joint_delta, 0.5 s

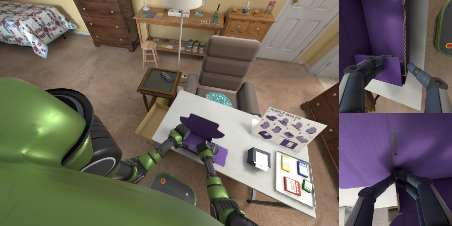R joints -26 1 70 -47 -72 -39, 507 -116 742, 47 7 -88, -4 100 6, 0, tips 0 -8 145, 12 6 144, -12 7 146. L joints -21 -5 92 3 -104 11, 423 92 799, 39 -7 -92, -90 18 -39, 47, tips 0 33 145, 12 -30 146, -12 -32 146. Torso joints 720. Base. Camera 93 31 1713, 49 24 -84, 44 -90 0

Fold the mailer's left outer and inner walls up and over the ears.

R499503483496509509500t500520490i500487496m500487494 L500502499500500500473t500487499i500511499m500511499 B500500500
